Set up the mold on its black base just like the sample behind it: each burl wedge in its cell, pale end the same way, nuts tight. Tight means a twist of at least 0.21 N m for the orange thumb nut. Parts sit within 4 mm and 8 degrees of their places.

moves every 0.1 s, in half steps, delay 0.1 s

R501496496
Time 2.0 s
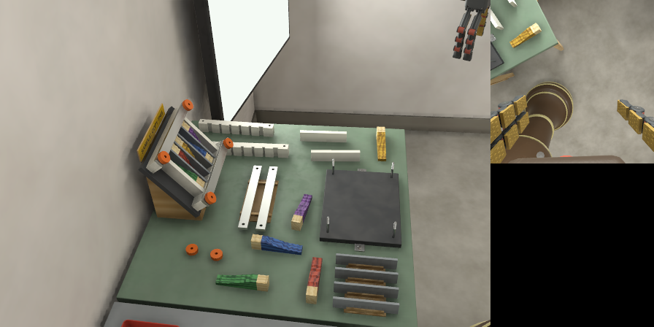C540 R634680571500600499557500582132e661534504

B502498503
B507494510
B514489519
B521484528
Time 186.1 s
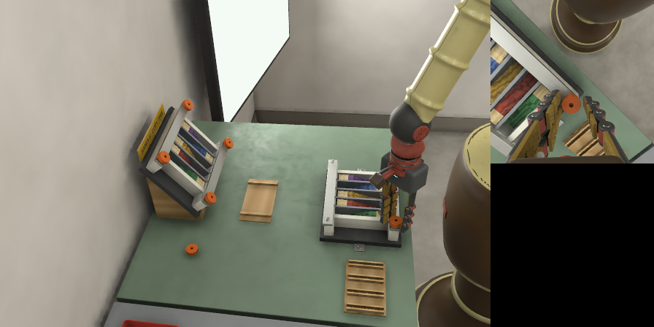C540 R570731467500600499576500435037e623573487

R501496503499378502500
R501496503500378500500
R501498503500378500500
R502496501499378502500
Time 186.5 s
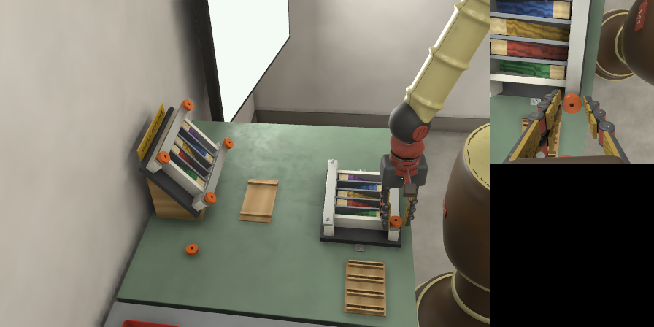C540 R570731468500600499598500518037e623573487

R502496501499378502500
R501496503499376502500
R501498503500376500500
R501498503502378501500
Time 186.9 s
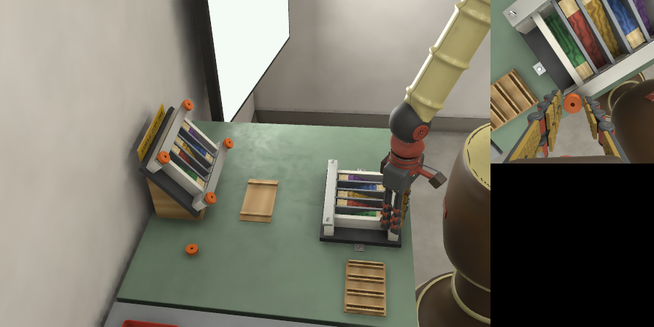C540 R569731468500600498547501588037e623573487

R501498503502378501500
R504496501499378502500
R504496501499378502500
R503496503499378502500
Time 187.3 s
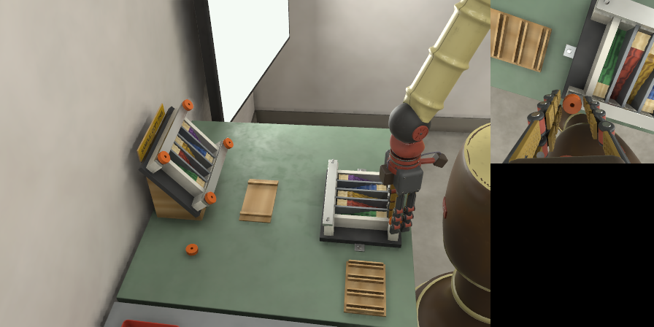C540 R569731468500600499461501592037e624573487

R502498501500376500500
R502498501500376500500
R502498501502378501500
R502496501501378503500
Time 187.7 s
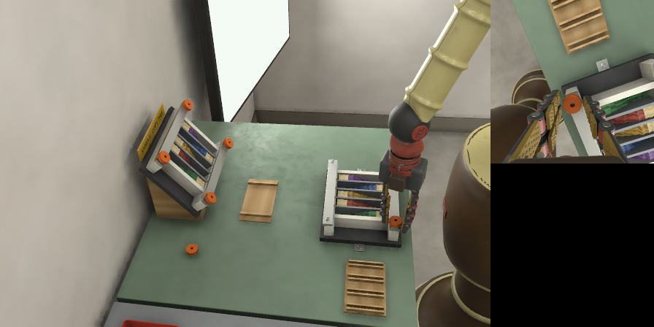C540 R569731468501600500404501527037e623574487

R502496501499378502500
R502496501499378502500
R502498501500378500500
R502498501500376500500
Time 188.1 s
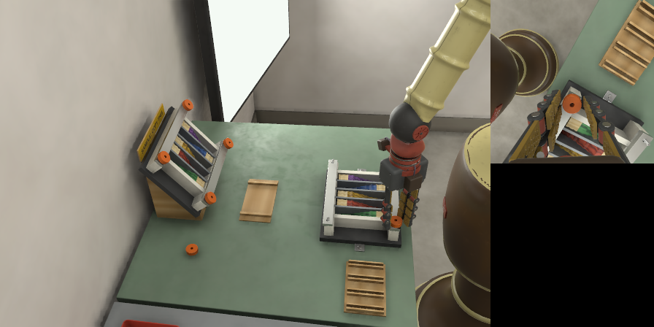C540 R568731468500600500418500443037e623574487

R502498501499376502500
R502496501499378502500
R504496501499384502487
R502496501500418500500
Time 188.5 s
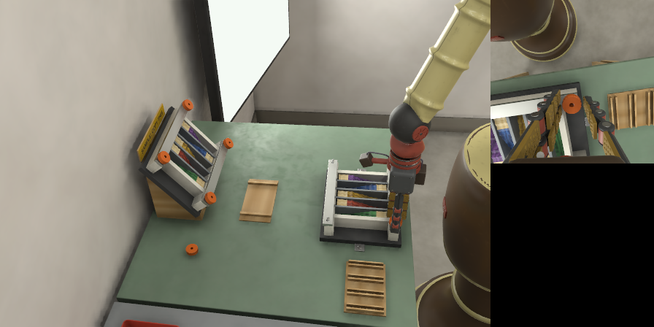C540 R569731467499600500492500400037e624574487

R503498503500456500500
R501498503500482500500
hold
R502496501
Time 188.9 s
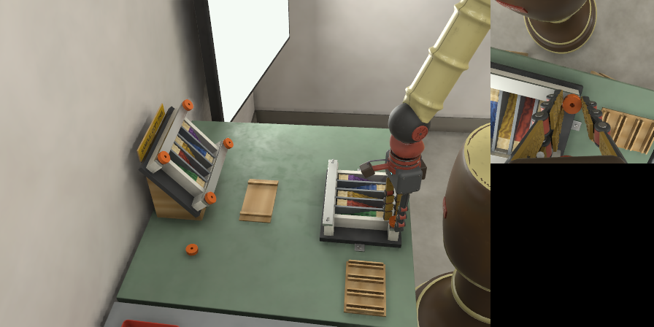C540 R569731467500600500513500401028e623574487

hold
R502496501499500502494
hold
hold
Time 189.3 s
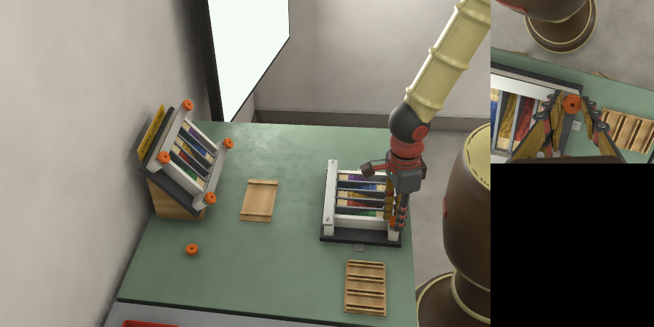C540 R569731467499600500513500401027e623574487

R502496501500546500500
R502496501500592500500
R502496501500614500500
R502496501500614500500
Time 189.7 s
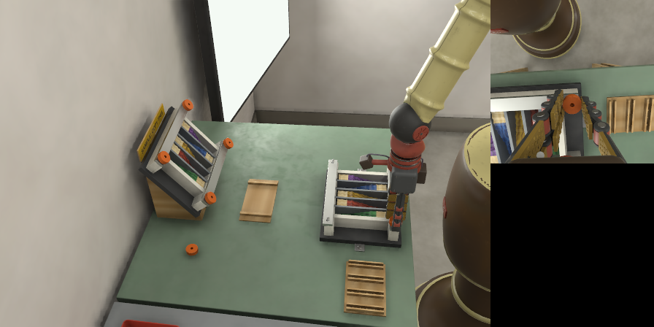C540 R569731467499600500461500408027e623574487

R502496501500614500500
R502496501498614499500
R502496501498614499500
R502496501499614497500
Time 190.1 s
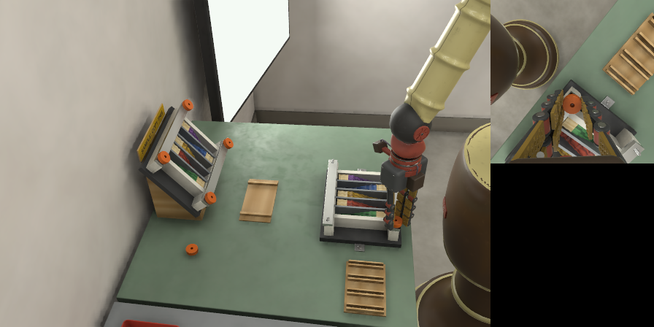C540 R568731468500600500406500466027e623574487

R502496501499614497500
R502496501498614499500
R502496501498614499500
R502496501499616497500
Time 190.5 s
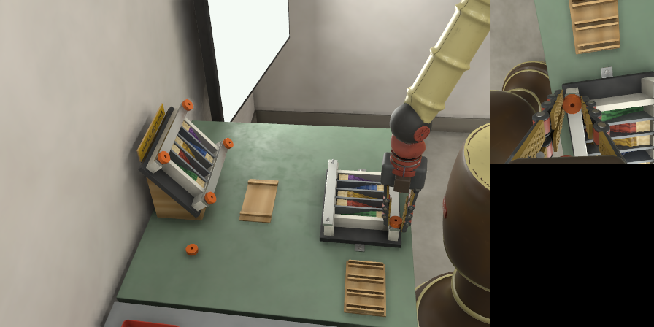C540 R569731468500600500412500547027e623573487

R502496501498616499500
R502498501498614499500
R502498501498614499500
R504496501498614499500
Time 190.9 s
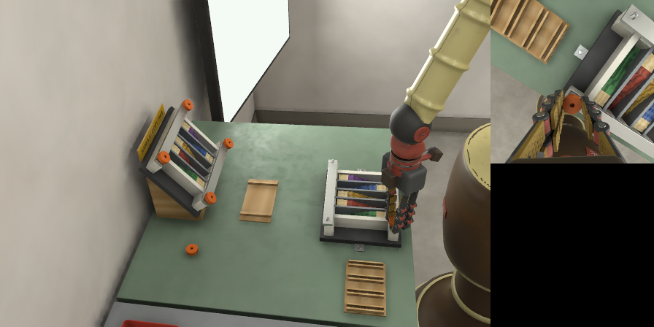C540 R569731468500600500475500597027e623573487

R504496501498614499500
R504496501498614499500
R504496501498614499500
R504496501497614501500
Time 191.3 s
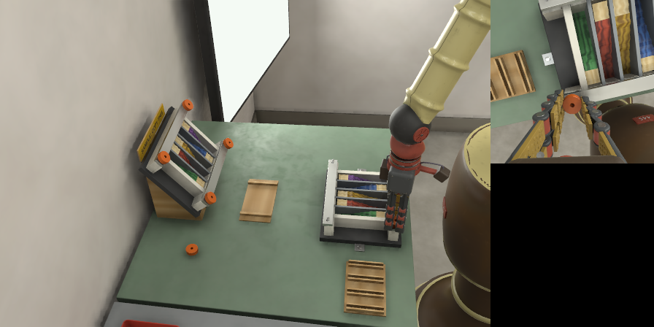C540 R569731468500600500555500584027e623573487

R504496501497614501500
R504496501497614501500
R504496501497614501500
R504496501498614499500
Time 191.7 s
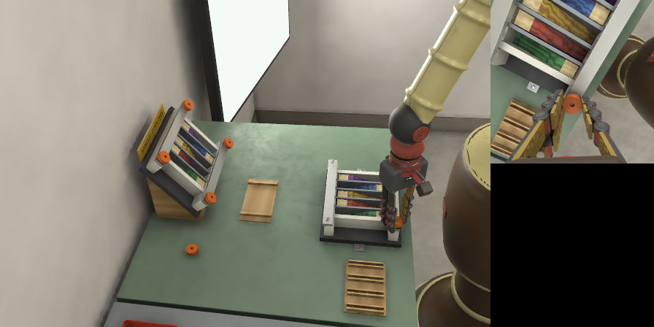C540 R570731468500600499599500516027e623573487

R502496501498614499500
R502496501500614500500
R502496501500616500500
R502496501500610500514
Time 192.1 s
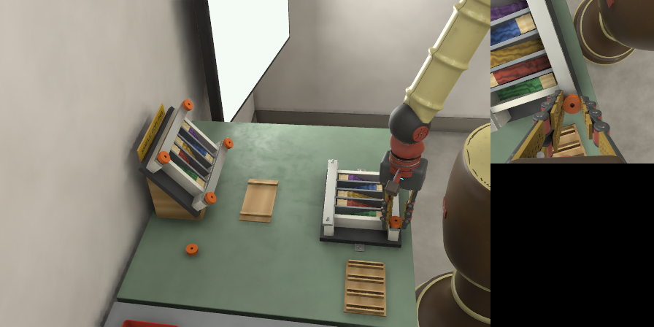C540 R569731467499600499584500446027e623573487

R502496501500578500509
R502496501500542500500
R502496501500516500500
hold
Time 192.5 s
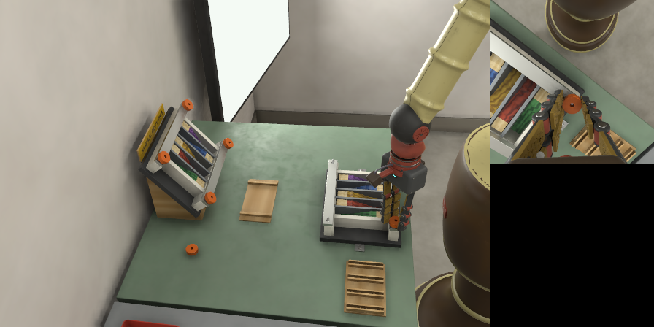C540 R569731467499600500549500413033e623573487

hold
R504498501500500500500
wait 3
R501496503500454500500
R501496503500408500500
